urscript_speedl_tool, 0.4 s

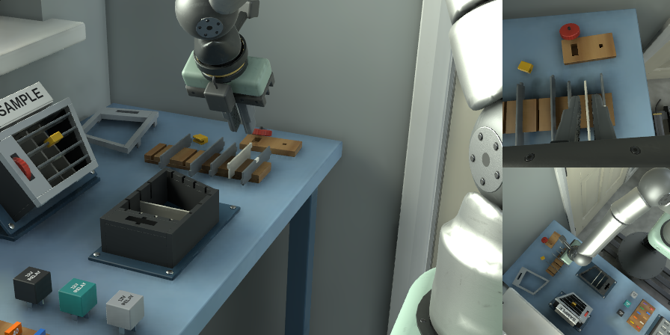R -5 410 1079, 20 85 49, 93 0 -37, 13. Base. Camera 487, 1 41 91, 100 -2 0

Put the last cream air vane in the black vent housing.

speedl(in_tool([-0.019, -0.001, 0.034, -0.01, 0.01, 0.01]), a=5)
rq_move(226)
set_base([0.000, 0.000, 0.000])
